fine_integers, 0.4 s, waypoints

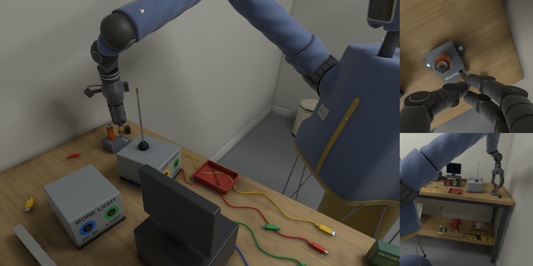R 891 -134 92, 1 -20 -98, 28 -94 19, 0, tips 0 -8 176, 15 9 178, -15 6 177. Base. Camera 715 666 552, -13 -83 -55, -99 13 3
89056,-13357,9190,29118,4195,-271,0,0,-822,17580,1517,880,17765,-1517,578,17715,0,0,0

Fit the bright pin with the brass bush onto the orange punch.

89223,-13084,16063,29114,4210,-279,0,0,-431,17415,1517,453,17581,-1517,339,17633,-3,-7,-1
